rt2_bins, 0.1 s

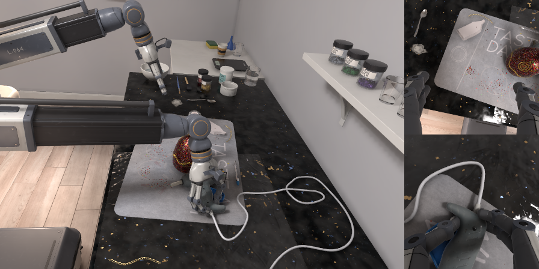R 784 -149 26, 22 -36 -91, -86 -52 0, 27, tips 0 -23 142, 12 16 142, -12 26 145. L 632 254 232, 36 7 -93, 15 -99 -2, 126, tips 0 75 146, 12 -74 147, -12 -74 147. Camera 616 -738 690, 16 81 -56, 99 -11 11

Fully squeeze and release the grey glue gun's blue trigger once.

0 128 127 128 128 128 128 230 128 125 130 128 132 129 128 132 130 128 128 128 128 128 128 1 128 128 128 128 128 128 128 128 128
